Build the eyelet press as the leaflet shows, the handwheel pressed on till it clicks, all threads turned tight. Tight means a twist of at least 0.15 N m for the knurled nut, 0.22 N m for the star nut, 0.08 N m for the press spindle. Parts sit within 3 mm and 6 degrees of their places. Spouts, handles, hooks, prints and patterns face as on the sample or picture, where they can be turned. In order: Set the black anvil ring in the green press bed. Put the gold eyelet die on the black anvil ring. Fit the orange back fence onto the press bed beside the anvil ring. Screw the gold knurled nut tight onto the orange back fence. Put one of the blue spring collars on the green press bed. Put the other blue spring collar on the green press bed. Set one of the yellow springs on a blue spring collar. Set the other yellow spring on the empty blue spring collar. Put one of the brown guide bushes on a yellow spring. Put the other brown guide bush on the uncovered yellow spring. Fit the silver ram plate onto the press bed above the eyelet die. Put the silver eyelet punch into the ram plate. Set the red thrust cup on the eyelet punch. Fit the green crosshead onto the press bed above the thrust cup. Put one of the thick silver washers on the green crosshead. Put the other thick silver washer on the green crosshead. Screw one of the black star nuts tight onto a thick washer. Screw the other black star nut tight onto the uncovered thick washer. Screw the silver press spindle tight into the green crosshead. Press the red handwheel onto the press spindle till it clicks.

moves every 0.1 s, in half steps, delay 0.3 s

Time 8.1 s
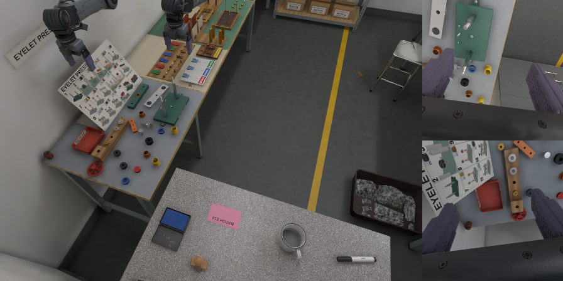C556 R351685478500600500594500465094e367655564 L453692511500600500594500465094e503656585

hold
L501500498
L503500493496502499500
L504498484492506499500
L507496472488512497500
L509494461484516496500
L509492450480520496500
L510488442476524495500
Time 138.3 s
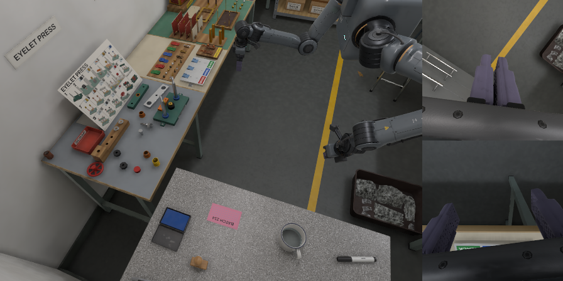C556 R534750552500600500483500401094e621720553 L616744394497594534600500508007e672628362

B472506499
B477504499
B483503499
B490502500
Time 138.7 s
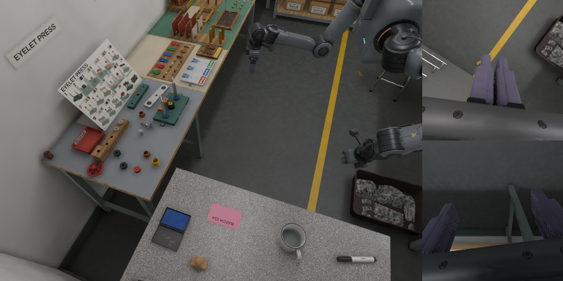C556 R550750547500600500483500402094e636720548 L631744389497594534600500508007e686628356

hold
hold
hold
hold
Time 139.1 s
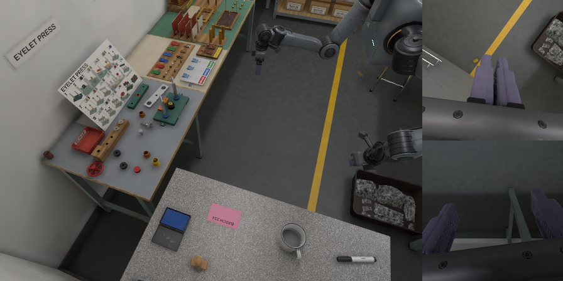C556 R555750545500600500482500402094e641720546 L635744387497594534600500508007e691628355

hold
hold
hold
B500502500
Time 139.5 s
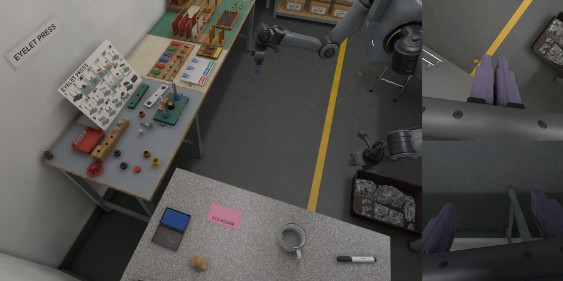C556 R554750545500600500482500402094e641720546 L635744387497594534600500508007e691628355

B501507500
B502509500
hold
hold
hold
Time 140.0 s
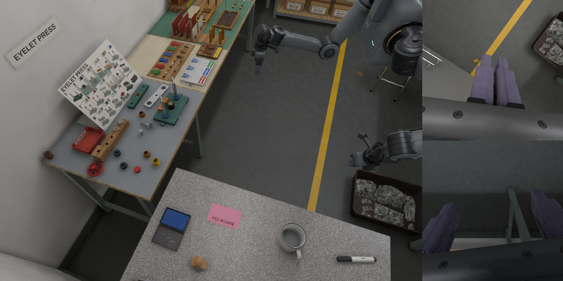C556 R553750543500600500482500402094e640720544 L634744385497594534600500508007e690628352

hold
hold
hold
hold
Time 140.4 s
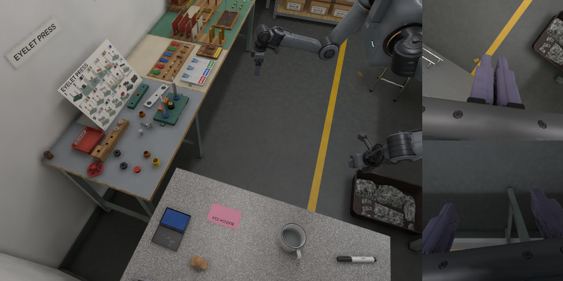C556 R553750543500600500482500402094e640720543 L634744385497594534600500508007e690628352

hold
hold
L500500496498498499500
L497502492497494497500
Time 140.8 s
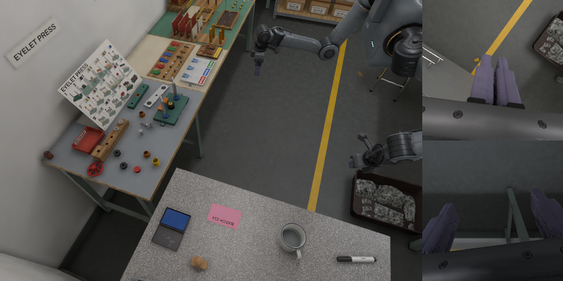C556 R553750543500600500482500402094e640720543 L634744385497594534600500508007e690628352

L494502489497490497500e489492496
L493502484495488496500e483488495
L493502480493486495500e483488495
L489502478491482494500e481490494
L486502475490478492500e475490492
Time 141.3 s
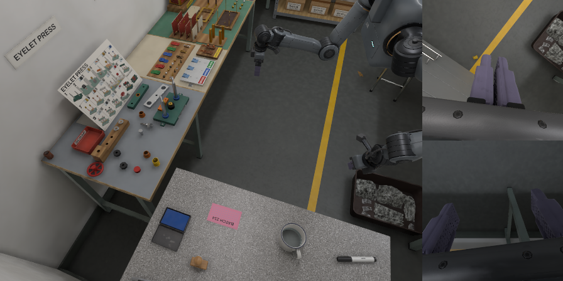C556 R553750543500600500482500402094e640720543 L633744383497595532599498513007e688626351

L482504474490476492500e470488490
L481506471490474494500e467488491
L479506472490470494500e467488491
L476506473490468494500e462488492
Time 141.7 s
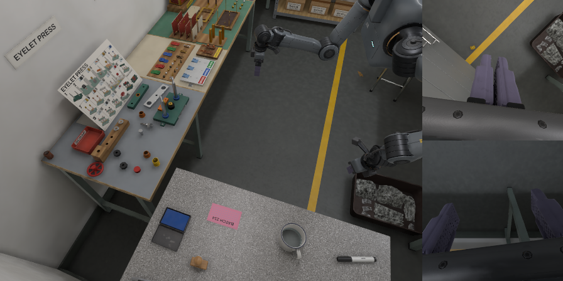C556 R553750543500600500482500402094e640720543 L631745378498597525596494528007e682624350

L472508472489466496500e458490492
L470510473489462496500e456492491
L468512477489458496500e454494491
L465514480488456497500e450498491
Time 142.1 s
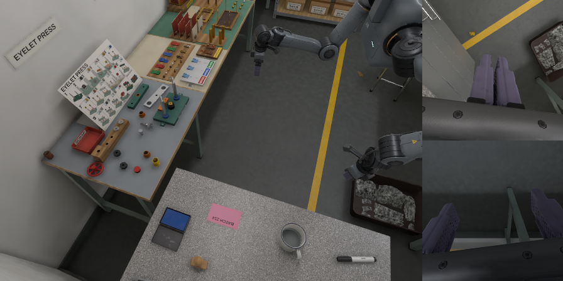C556 R553750543500600500482500402094e640720543 L626746371498599517586493550007e674621348

L461516485489456500500e447500492
L461518489493452502500e451504493
L460522493495450502500e451510493
L460526497494448504500e448514495
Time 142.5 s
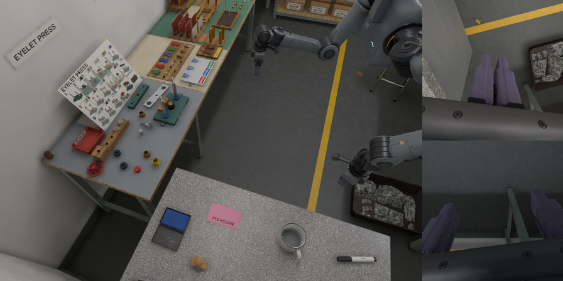C556 R553750543500600500482500402094e640720543 L618749366497600508566496575007e663621346

L458528503496444505500e446518496
L460532508500442506500e452524496
L463534513502440507500e458528496
L466538516503436508500e458532498
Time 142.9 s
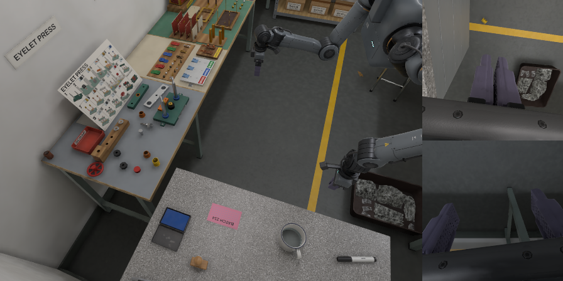C556 R553750543500600500482500402094e640720543 L609755365493600501532501595007e651624345

L468540522505434509500e460534499
L471542525508434507500e466540499
L476544529510432508500e470546501
L480546529512428509500e476548501
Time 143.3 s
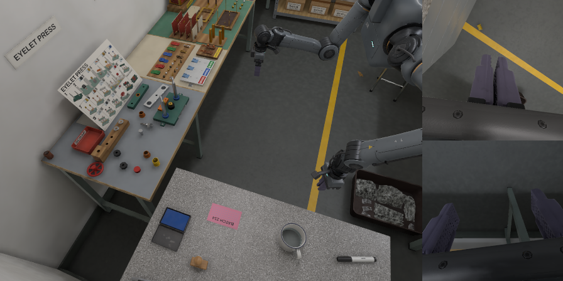C556 R553750543500600500482500402094e640720543 L601763368488599499485499599007e642631344

L486546531513426510500e481550503
L488546530514424508500e484550502
L495546528515424506500
L500546526517422507500
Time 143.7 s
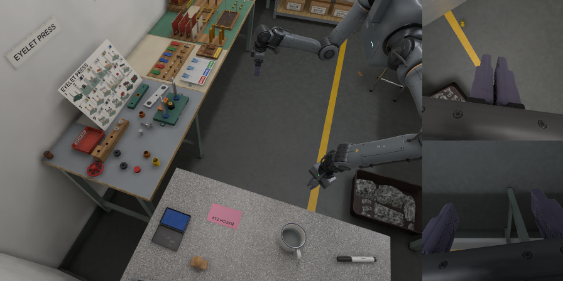C556 R553750543500600500482500402094e640720543 L596773374482598499437490577007e636642344

L504544523516420508500
L510544519517420507500e511550504
L513542516517420507500e517550505
L520542510515420506500e522546504
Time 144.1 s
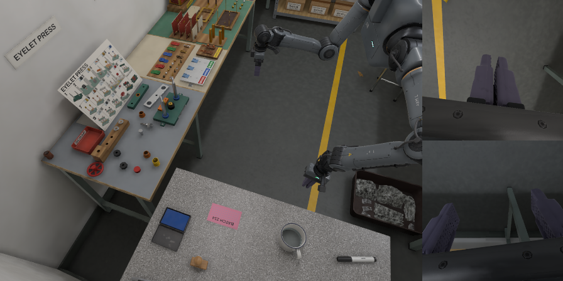C556 R553750543500600500482500402094e640720543 L595783381478597499406479526007e635653345

L521538506515422506500e526544506
L525536501513422505500e528538505
L530534495512422507500e528536507
L531530493510426506500e530530505
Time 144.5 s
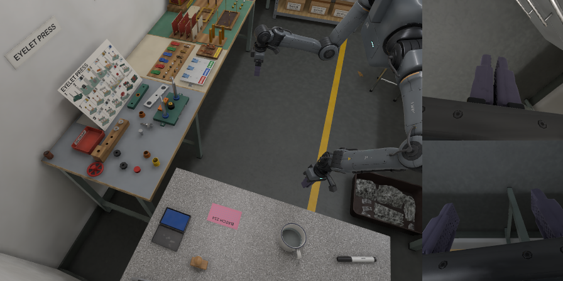C556 R553750543500600500482500402094e640720543 L598792384475597496410475465007e640664346

L535528488510428506500e534530507
L536526484508432507500e536526506
L539524483506434507500e536522506
L538520481506438507500e534520507
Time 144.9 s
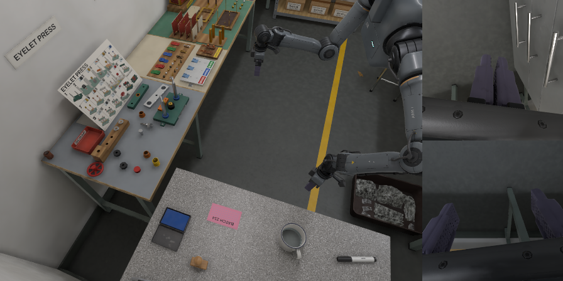C556 R553750543500600500482500402094e640720543 L605800383475596490446477419007e647671348

L537518478504442506500e535514505
L537516476502446505500
L537514476502450507500
L537510478502454507500
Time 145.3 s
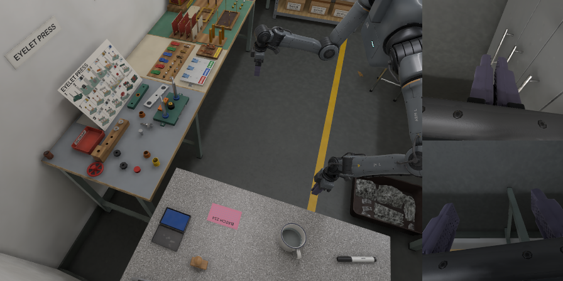C556 R553750543500600500482500402094e640720543 L613805378477596482493480402007e654676349

L533508481500460506500
L530506479498464506500
L526506482499470504500
L523504485500476504500
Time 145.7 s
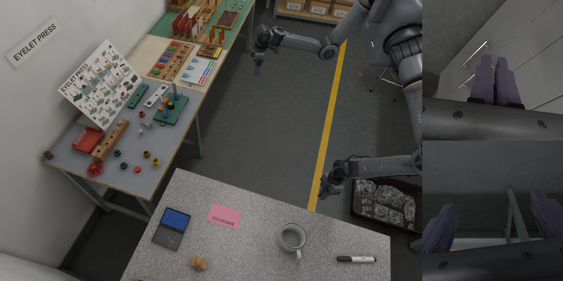C556 R553750543500600500482500402094e640720543 L622808373480595475530482406007e660677350

L518502488499480504500
L514502491499484502500
L509502495499490502500
hold
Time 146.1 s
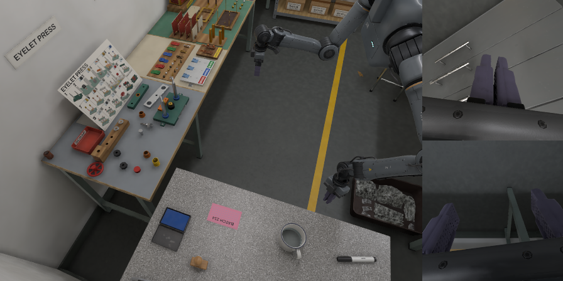C556 R553750543500600500482500402094e640720543 L627809369483594470551483415007e664678351

L500500500
L500500500
hold
hold
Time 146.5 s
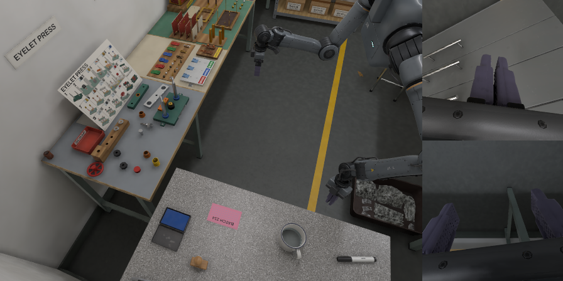C556 R553750543500600500482500402094e640720543 L629809368484594469556483419007e665678351

R500502500 L500502500
R500506500 L500506500
R500512500e500512500 L500512500e502512501
R500520500e498522499 L500518500e501520498
R500524500e498528499 L500524500e499526497
R500528500e500532500 L500530500e498530499
R500536500e500538500 L500538500e500536500
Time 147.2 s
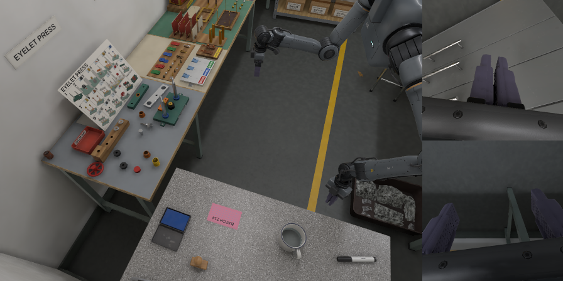C556 R553752543500600500482500402094e640722543 L629811368484594469556483419007e665681351

R500544500e500542500 L500542500e502542501
R500548500e502542501 L500548500e503546503
R500550500e504540501 L500550500e502548505
R500544500e502540501 L500544500e501542503
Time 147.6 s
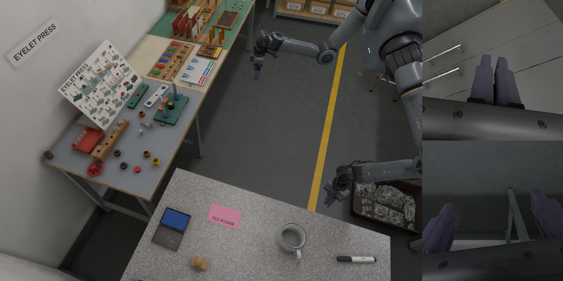C556 R553760543500600500482500402094e640730543 L629819368484594469556483419007e666689351

R500540500e500540500 L502540501e502540501
R500538500e500540500 L500538500e500538500
R500540500e500540500 L500540500e500540500
R500540500e500540500 L500540500e500540500
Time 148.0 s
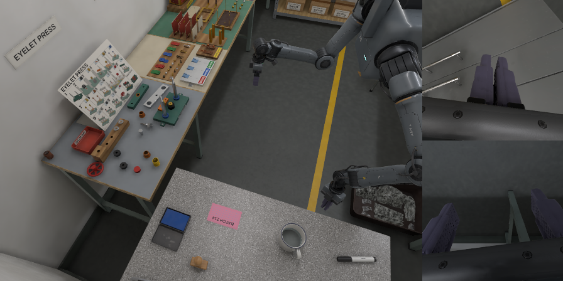C556 R553770543500600500482500402094e640739544 L629829368484594469556483419007e666699352

R500538500e500540500 L500538500e501538498
R500538500e500540500 L500538500e500538500
R500538500e500540500 L500538500e498538499
R500540500e500540500 L500540500e500540500
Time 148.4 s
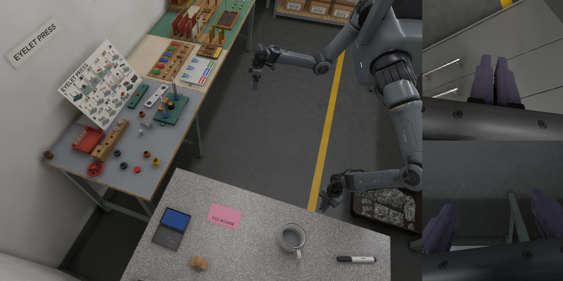C556 R553779543500600500482500402094e640748544 L629838368484594469556483419007e666708352

R500540500e500540500 L500540500e500540500
R500540500e500540500 L500538500e500538500
R500542500e500540500 L500540500e500540500
R500540500e500540500 L500542500e500542500
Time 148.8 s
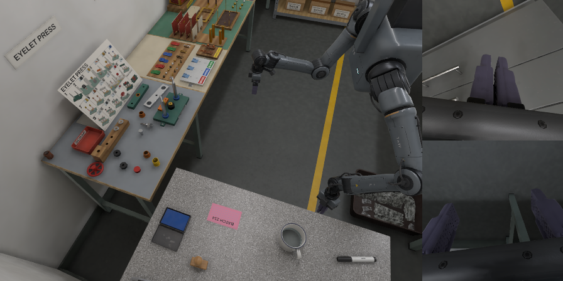C556 R553788543500600500482500402094e640757544 L629847368484594469556483419007e666717352

R500538500e500540500 L500540500e500540500
R500538500e500540500 L500538500e500538500
R500538500e500540500 L500538500e500538500
R500538500e500540500 L500538500e498538499
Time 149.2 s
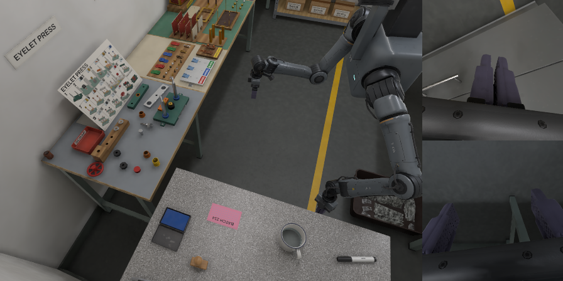C556 R553797543500600500482500402094e640766544 L629856368484594469556483419007e666726352

R500542500e500540500 L500542500e500542500
R500542500e500540500 L500542500e500542500
R500540500e500540500 L500540500e500538500
R500536500e500540500 L500536500e501536498
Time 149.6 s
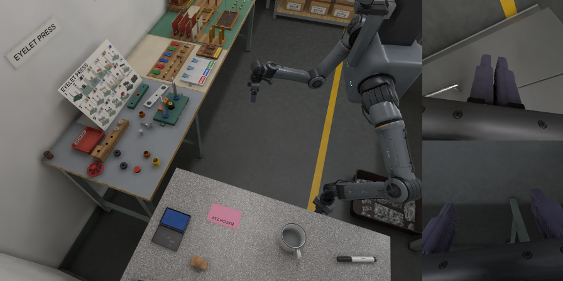C556 R553806543500600500482500402094e640775544 L629864368484594469556483419007e666735352

R500540500e500540500 L500540500e500540500
R500540500e500540500 L500540500e500540500
R500540500e500540500 L500540500e500540500
R500540500e500540500 L502540501e500540500
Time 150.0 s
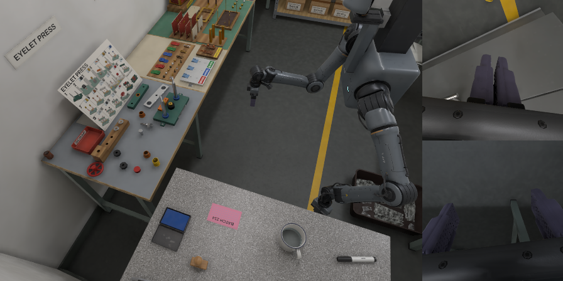C556 R553815543500600500482500402094e640784544 L629873368484594469556483419007e666744352

R500542500e500540500 L500542500e500540500
R500540500e500540500 L500540500e500540500
R500538500e500540500 L500538500e500538500
R500538500e500540500 L500536500e500538500
